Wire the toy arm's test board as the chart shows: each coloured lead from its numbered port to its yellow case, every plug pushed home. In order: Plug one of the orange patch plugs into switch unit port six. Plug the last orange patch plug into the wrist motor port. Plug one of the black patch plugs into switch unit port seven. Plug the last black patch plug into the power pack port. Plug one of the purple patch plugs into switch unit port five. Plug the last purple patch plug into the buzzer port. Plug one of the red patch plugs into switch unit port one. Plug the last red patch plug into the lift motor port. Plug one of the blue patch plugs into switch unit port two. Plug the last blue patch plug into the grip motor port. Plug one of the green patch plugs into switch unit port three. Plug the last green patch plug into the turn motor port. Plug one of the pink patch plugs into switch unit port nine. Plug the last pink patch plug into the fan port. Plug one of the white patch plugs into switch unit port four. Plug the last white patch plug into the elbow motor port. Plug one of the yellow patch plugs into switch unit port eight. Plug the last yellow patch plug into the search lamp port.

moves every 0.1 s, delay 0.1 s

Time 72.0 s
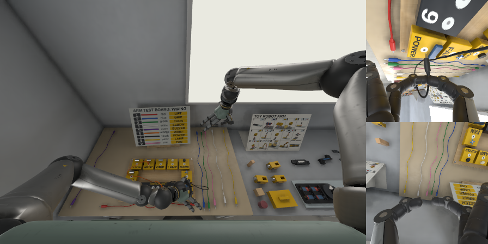C549 R550640365500600500403500474016t500482629i523603629m500516630r477603629e591535312 L509690292555576534469481593000t500508628i523397629m500496630r477397629e396609286 E500549

L501504502497499495500
L505505502
L507506502
L505507501
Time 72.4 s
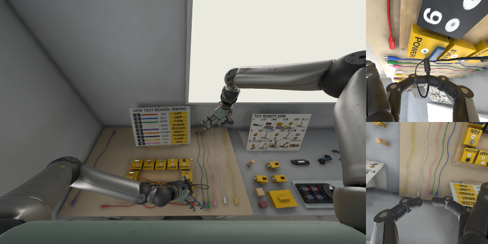C549 R550640365500600500403500474016t500482629i523603629m500516630r477603629e591535312 L510692293559574532466487593000t500508628i523397629m500496630r477397629e396609285 E500549

L500506499
L494504496
L491502494
L489502492
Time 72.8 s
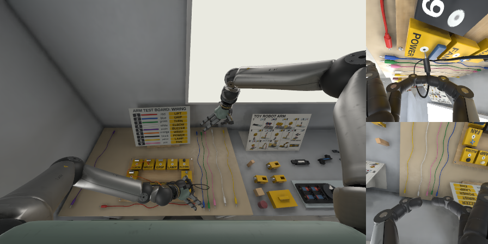C549 R550640365500600500403500474016t500482629i523603629m500516630r477603629e591535312 L510693294559574532466487593000t500508628i523397629m500496630r477397629e396609285 E500549

L489502492500500500500
L490503493501500499500
L493504495
hold
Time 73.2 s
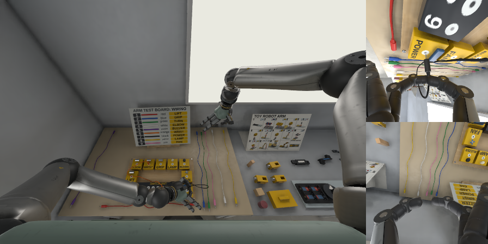C549 R550640366500600500403500474016t500482629i523603629m500516630r477603629e591535312 L507692292560573533466486593000t500508628i523397629m500496630r477397629e393609284 E500549

hold
hold
hold
L499503498499499501500
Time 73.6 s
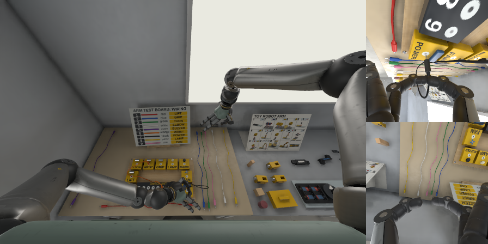C549 R550640366500600500403500474016t500482629i523603629m500516630r477603629e591535312 L507692292560573533466486593000t500508628i523397629m500496630r477397629e393609283 E500549

L499497498497494503500
L500491499495489505500
L502489503495483506500
L502493505495480507500e517511501
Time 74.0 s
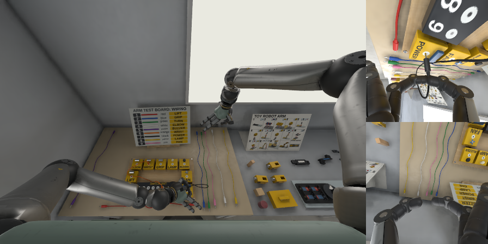C549 R550640365500600500403500474016t500482629i523603629m500516630r477603629e591535312 L506690292554577534459489590000t500508628i523397629m500496630r477397629e394609283 E500549

L502499504495479507500
L502503504497480507500
L501503502498487505500
hold
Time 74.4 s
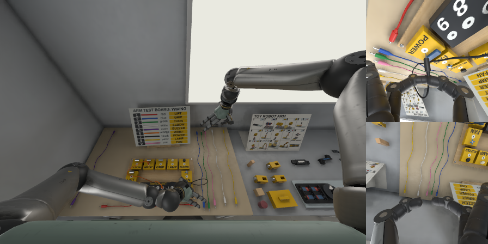C549 R550640365500600500403500474016t500482629i523603629m500516630r477603629e591535312 L507690294535584542435489575000t500508628i523397629m500496630r477397629e401616282 E500549

L499500499
hold
hold
hold
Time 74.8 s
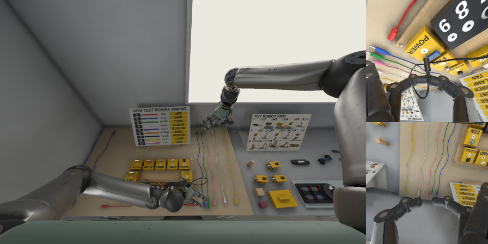C549 R550640365500600500403500474016t500482629i523603629m500516630r477603629e591535312 L507690295531585543432488573000t500508628i523397629m500496630r477397629e403617281 E500549

L501502498
L501505498500500499500
L502505500
L503505502
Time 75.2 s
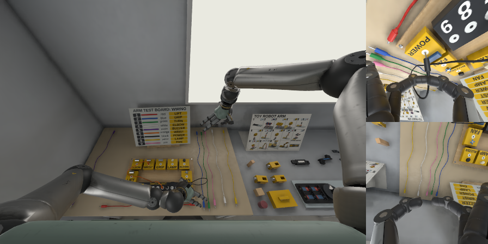C549 R550640365500600500403500474016t500482629i523603629m500516630r477603629e591535312 L507692294532585543432489573000t500508628i523397629m500496630r477397629e403617281 E500549

L504506503
L503506503
L501504500
L498501497
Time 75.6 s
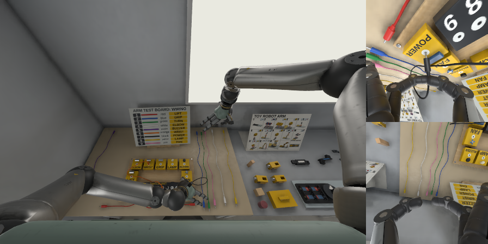C549 R550640365500600500403500474016t500482629i523603629m500516630r477603629e591535312 L509694296532585543432489572000t500508628i523397629m500496630r477397629e404618281 E500549

L496499494
L494498492501500500500
L493499491502500499500
L494500491
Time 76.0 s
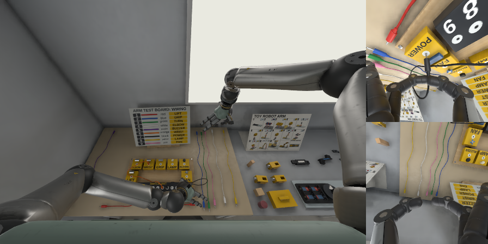C549 R550640365500600500403500474016t500482629i523603629m500516630r477603629e591535312 L507693294532584543432489572000t500508628i523397629m500496630r477397629e404618282 E500549

L496501494501500499500
hold
hold
hold
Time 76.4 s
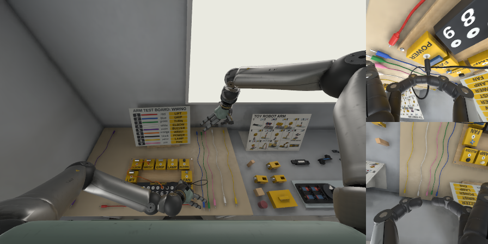C549 R550640365500600500403500474016t500482629i523603629m500516630r477603629e591535312 L506693293533583544432489572000t500508628i523397629m500496630r477397629e404616284 E500549

hold
L497501494503500498500
L494502491505500497500e508496511
L493505493504500498500e504500503
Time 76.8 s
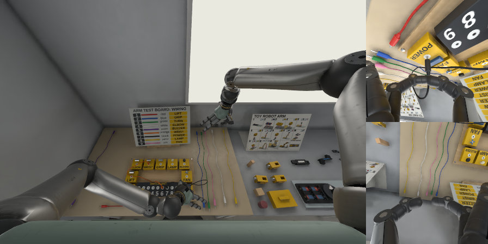C549 R550640365500600500403500474016t500482629i523603629m500516630r477603629e591535312 L506693292535581546432488572000t500508628i523397629m500496630r477397629e405615286 E500549

L494509495e499504494
L497509497e498505493
L497511497
L497512498
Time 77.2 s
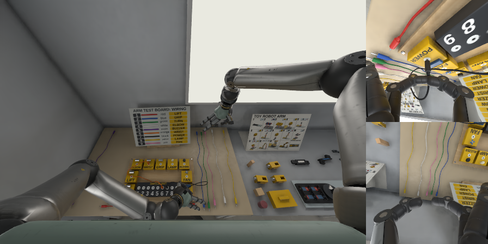C549 R550640366500600500403500474016t500482629i523603629m500516630r477603629e591535312 L505694291536580549431488571000t500508627i523397629m500497629r477397629e406616286 E500549

L497513498t500491495
L497513499
hold
hold
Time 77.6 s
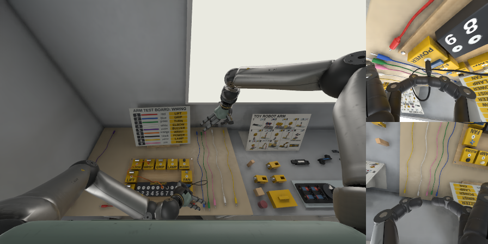C549 R550640366500600500403500474016t500482629i523603629m500516630r477603629e591535312 L505695291536580548431488572000t500510625i523397628m500498627r477397629e407616286 E500549

L496511499
Lt500493499
Li500498498
L496511499
hold
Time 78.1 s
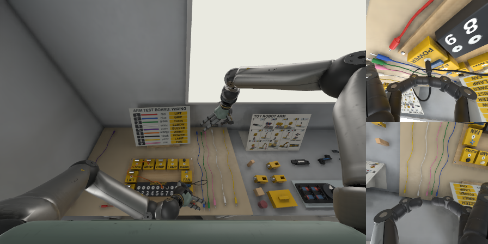C549 R550640366500600500403500474016t500482629i523603629m500516630r477603629e591535312 L505695291536580548431488572000t500511624i523397628m500499627r477397629e406616286 E500549

hold
L496510497t500495499
L497509496
L496509496
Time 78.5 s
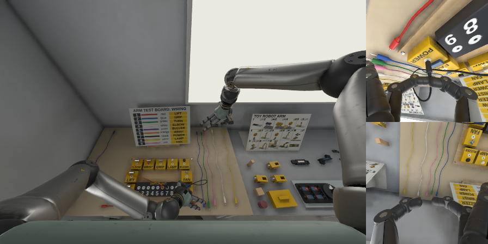C549 R550640366500600500403500474016t500482629i523603629m500516630r477603629e591535312 L505695291536580548431488572000t500512624i523397628m500500627r477397629e407616286 E500549

L495510496
L494510495t500493500
Lt500496500
L493511494
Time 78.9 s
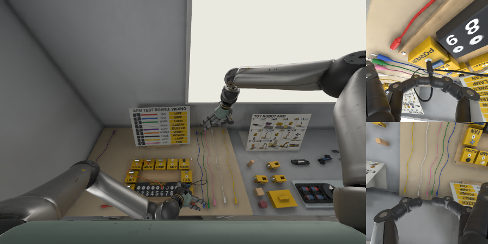C549 R550640366500600500403500474016t500482629i523603629m500516630r477603629e591535312 L505695291536580549431488571000t500514624i523397628m500502626r477397629e407616286 E500549

hold
L492511494
hold
Lt500496501r500498498
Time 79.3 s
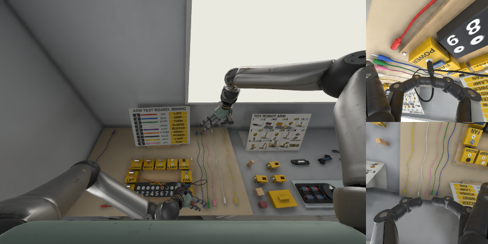C549 R550640365500600500403500474016t500482629i523603629m500516630r477603629e591535312 L505695290536580549431487572000t500515623i523396628m500503626r477397628e407616285 E500549

hold
hold
L496510496
L500509498
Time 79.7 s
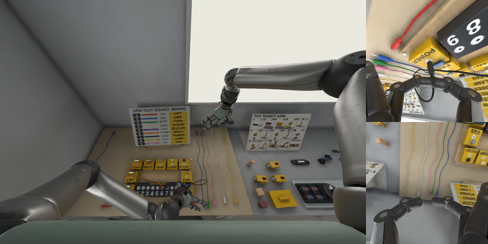C549 R550640365500600500403500474016t500482629i523603629m500516630r477603629e591535312 L505695290536580549431487572000t500516623i523396628m500504626r477397628e407616285 E500549

L501509500t500497500
L500509501
L500509502
L500509502
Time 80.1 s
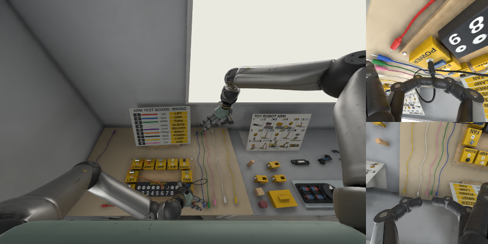C549 R550640366500600500403500474016t500482629i523603629m500516630r477603629e591535312 L507696291535580548431487572000t500518622i523396628m500506624r477396628e409617286 E500549

L500509501
L500508501t500496501
hold
hold
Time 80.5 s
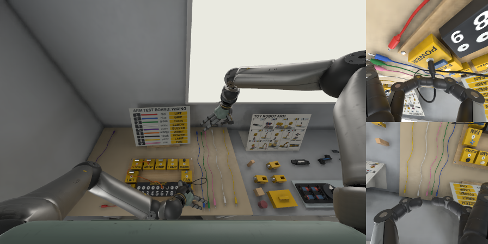C549 R550640366500600500403500474016t500482629i523603629m500516630r477603629e591535312 L508697292535580548431487572000t500518622i523396628m500506624r477396628e408618285 E500549

hold
hold
hold
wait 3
L498501501t500494508i500501500m500479507r500501500
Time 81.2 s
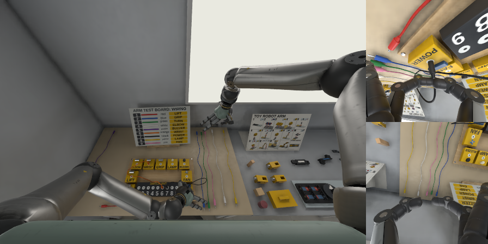C549 R550640366500600500403500474016t500482629i523603629m500516630r477603629e591535312 L508697292536580548431487572000t500518622i523396628m500506624r477396628e409618285 E500549

L498499502t500498509m500470507
L499499502t500498509i500499499m500467506r500499499
Lt500501505i500498498m500483502r500498498
L500497499t500502500m500499500
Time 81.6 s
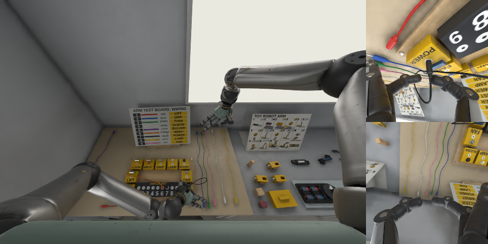C549 R550640365500600500403500474016t500482629i523603629m500516630r477603629e591535312 L507697293536580548431487572020t500516630i523400631m500478631r477400631e408617284 E500549

L499495498i500497497m500507499r500497497
L493489498496501500500m500507499
L487484499491502500500t500501499m500505500
L484480500489502500500
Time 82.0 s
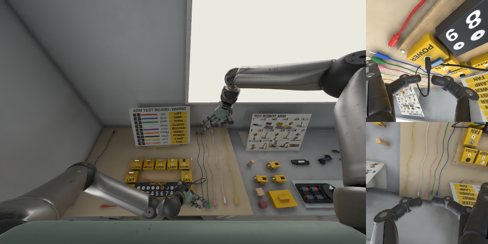C549 R550640365500600500403500474016t500482629i523603629m500516630r477603629e591535312 L506694292536582544432490573017t500517629i523400632m500482630r477400632e404616284 E500549

L483480500490502500500
L483480502490502500500
L484482503490502500500e488492498
L484483504489502501500e495486515
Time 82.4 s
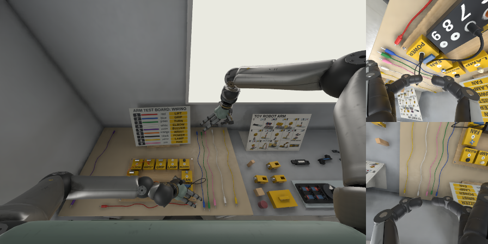C549 R550640366500600500403500474016t500482629i523603629m500516630r477603629e591535312 L499685293537588531434502575016t500517629i523400632m500484631r477400632e392615274 E500549

L485482505489502501500e499481524
L483481505489502501500e498479523
L477471505491501502500e493475521
L469461505493500503500e488469518
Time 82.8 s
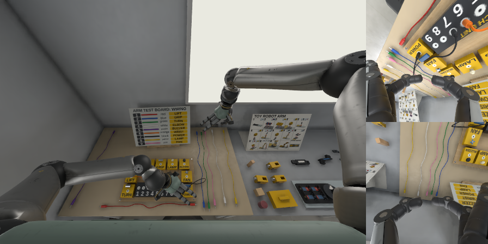C549 R550640365500600500403500474016t500482629i523603629m500516630r477603629e591535311 L491677294537591516436513576016t500518629i523400632m500484631r477400632e389607281 E500549

L457469501494499504500e476467504
L445484497494499505500
L438496495493499506500
L437501494493499506500
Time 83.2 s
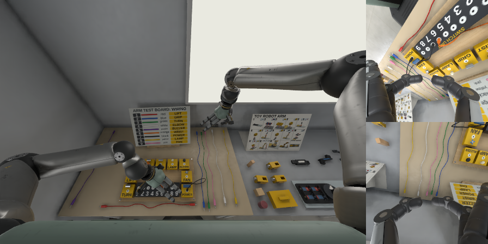C549 R550640365500600500403500474016t500482629i523603629m500516630r477603629e591535311 L471667295531595509435515574016t500518629i523400632m500484631r477400632e378594281 E500549

L439502494494499505500
L439502494494499505500
L439502494494498506500
L439501494494498506500
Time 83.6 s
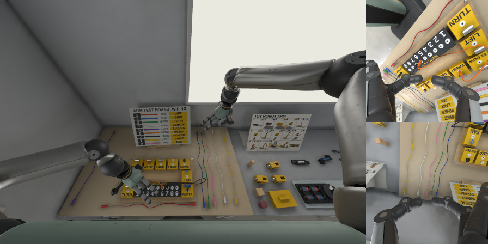C549 R550640365500600500403500474016t500482629i523603629m500516630r477603629e592535312 L444668293524597500432517571016t500518629i523400632m500484631r477400632e363581267 E500549

L439502494494499506500
L438502494494499506500
L438502494494498506500
L438502494495498506500
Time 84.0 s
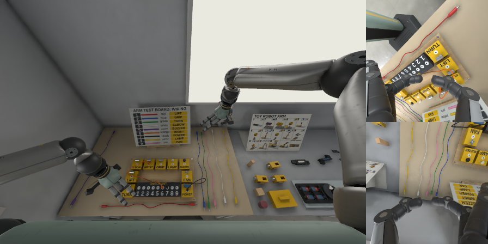C549 R550640365500600500403500474016t500482629i523603629m500516630r477603629e592535312 L417669290516598492429517568016t500518629i523400632m500484631r477400632e356570254 E500549

L439502494495499506500
L439501494494499506500
L439501494494498506500
L439501494495498506500
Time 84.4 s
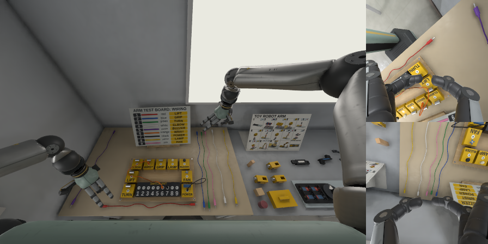C549 R550640366500600500403500474016t500482629i523603629m500516630r477603629e592535312 L390670288508598484426517565016t500518629i523400632m500484631r477400632e353562246 E500549

L438501493495499507500
L439502494495499507500
L440503494494498507500
L441506494495498507500
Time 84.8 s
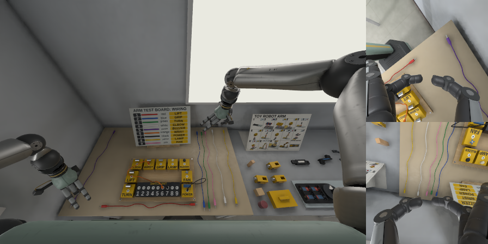C549 R550640366500600500403500474016t500482629i523603629m500516630r477603629e592535312 L363671285500597476423515562016t500518629i523400632m500484631r477400632e353560243 E500549

L446517495495499507500
L455532495495499507500e506522523
L472546497495499506500
L488554501496499506500
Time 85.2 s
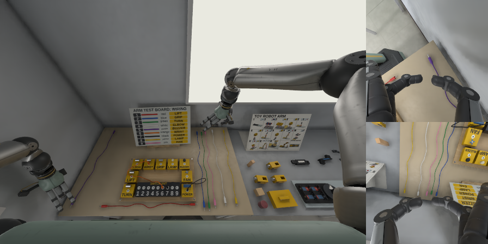C549 R550640366500600500403500474016t500482629i523603629m500516630r477603629e592535312 L341681283492595468421514559016t500518629i523400632m500484631r477400632e354565248 E500549

L499553500497500505500
L502544500
L502526499500500502500
L502509498
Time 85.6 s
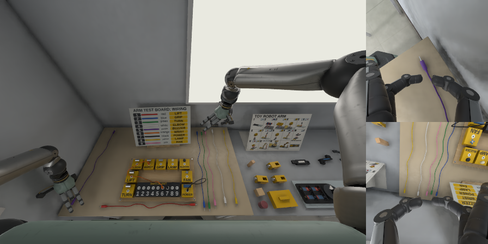C549 R551640365500600500403500474016t500482629i523603629m500516630r477603629e592535311 L339702283488593464420512558016t500518629i523400632m500484631r477400632e360580259 E500549

hold
hold
hold
hold
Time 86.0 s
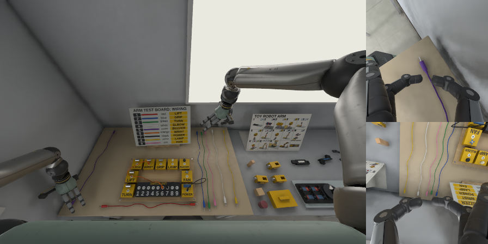C549 R550640365500600500403500474016t500482629i523603629m500516630r477603629e592535312 L339703283487593464420512558016t500518629i523400632m500484631r477400632e361582260 E500549

hold
L502498500
L502498500
hold
hold
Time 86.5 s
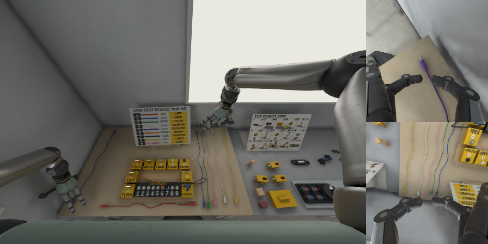C549 R550640365500600500403500474016t500482629i523603629m500516630r477603629e592535312 L340702283487593464420512558016t500518629i523400632m500484631r477400632e361582260 E500549

L502507500
L502515500501499500500
L502518499
L501516498
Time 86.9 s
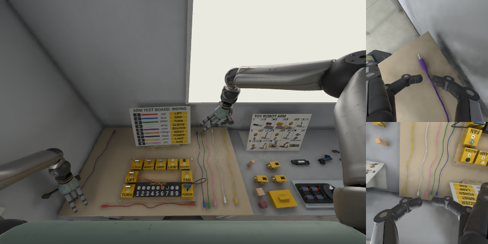C549 R550640365500600500403500474016t500482629i523603629m500516630r477603629e592535312 L340707284488593465419511558016t500518629i523400632m500484631r477400632e362584261 E500549

L502513499
L502508499
L501504499
L501502498
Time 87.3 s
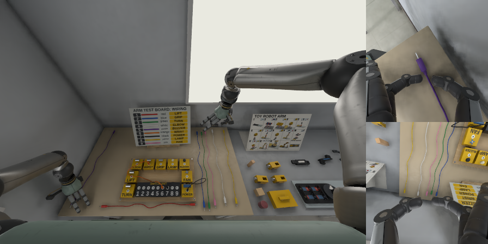C549 R550640365500600500403500474016t500482629i523603629m500516630r477603629e592535311 L340712284488593465419511558015t500517628i523400632m500484631r477400632e365588263 E500549

hold
Lt500502502
hold
Lt500502503
Lt500501502i500497498m500502500r500497498
L501499497t500497502m500505500
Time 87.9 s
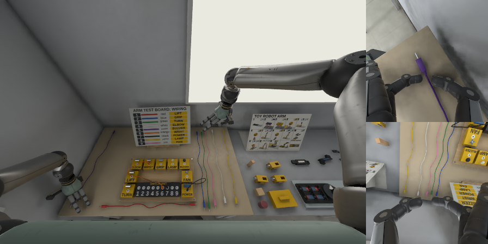C549 R550640365500600500403500474016t500482629i523603629m500516630r477603629e591535312 L340712284488593465419511558015t500516628i523400631m500484631r477400631e365588263 E500549

L501498497m500505500
Lt500496501m500505500
L501500498t500496501m500505500
Lt500496500m500505500
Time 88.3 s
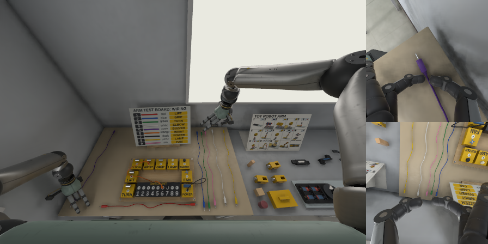C549 R550640365500600500403500474016t500482629i523603629m500516630r477603629e592535312 L340712283488593465419511558006t500513629i523398629m500489631r477398629e365588263 E500549

Lm500506499
Lt500496500m500506499
L501499498m500506499
L501495498t500496500m500506499
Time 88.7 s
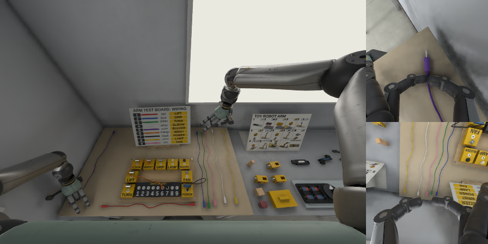C549 R550640365500600500403500474016t500482629i523603629m500516630r477603629e592535312 L340712283488593465419511558000t500510629i523398629m500494631r477398629e365588263 E500549

L501491499t500497498i500501501m500506496r500501501
L501482502t500491494i500505504m500516489r500505504
L502474505t500490493i500506505m500518487r500506505
L502470509t500492495i500506505m500514491r500506505
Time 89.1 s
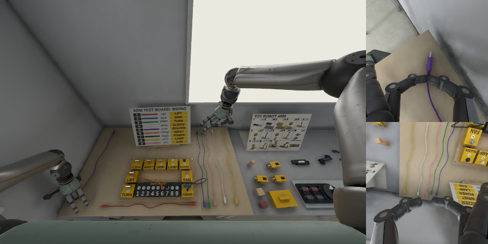C549 R550640365500600500403500474016t500482629i523603629m500516630r477603629e592535311 L340707284488593465419511558000t500509629i523400631m500495632r477400631e363585262 E500549

L502472511i500506505r500506505
L502478509i500506505r500506505
L502485506i500507505r500507505
L501492503i500507504r500507504
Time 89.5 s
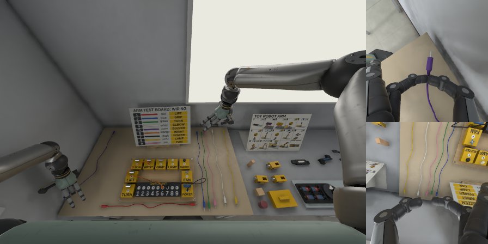C549 R550640365500600500403500474016t500482629i523603629m500516630r477603629e592535312 L341696288488593465419511558000t500509629i523407637m500495632r477407637e360580261 E500549

Li500505503
Li500505503r500505503
Li500507504r500507504
Li500505503r500507504
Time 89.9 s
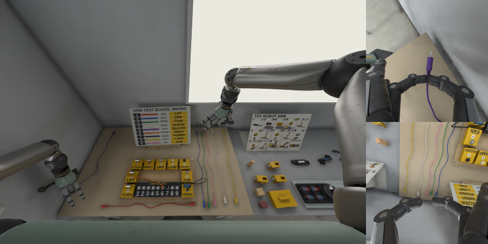C549 R550640365500600500403500474016t500482629i523603629m500516630r477603629e592535312 L341695289488593465419511558000t500509629i523414641m500495632r477414641e360579261 E500549

Lr500504502
L501498498i500502501r500503501
hold
Lr500502501
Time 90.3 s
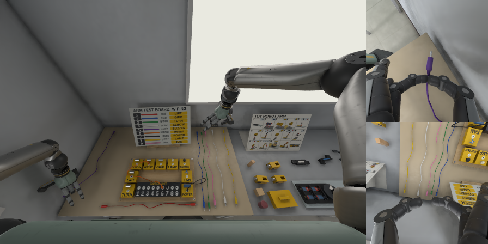C549 R550640365500600500403500474016t500482629i523603629m500516630r477603629e592535311 L341695288488593465419511558000t500509629i523418644m500495632r477420644e360579261 E500549

Li500501500r500502501
hold
Li500501500
L501499499i500487492r500486492
Li500485491r500485491
Li500485491r500485491
Li500486490r500486490
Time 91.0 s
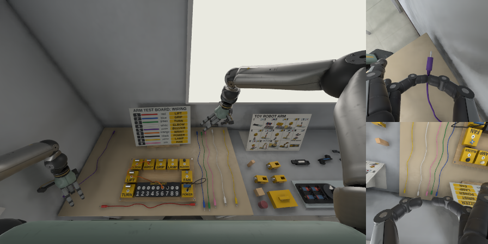C549 R550640365500600500403500474016t500482629i523603629m500516630r477603629e592535311 L341695288488593465419511558000t500509629i523411639m500495632r477413640e360579261 E500549

Li500490492r500488491
hold
Lr500496496
hold
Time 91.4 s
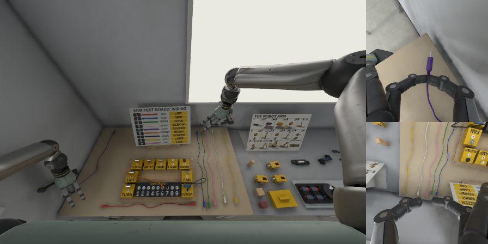C549 R550640365500600500403500474016t500482629i523603629m500516630r477603629e592535312 L341695288488593465419511558000t500509629i523397629m500495632r477398630e360579261 E500549

Li500499499
hold
hold
L507484488505499499500i500499499
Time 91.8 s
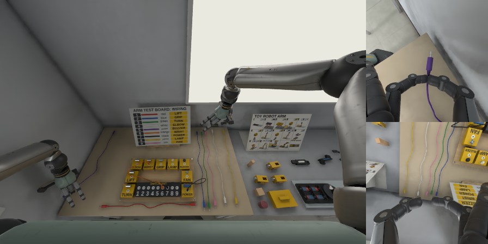C549 R550640365500600500403500474016t500482629i523603629m500516630r477603629e592535312 L341695288488593465419511558000t500509629i523397628m500495632r477397628e360579261 E500549

L513469477511498497500
L516457468515497496500
L520453465517497494500
L521452465517497493500
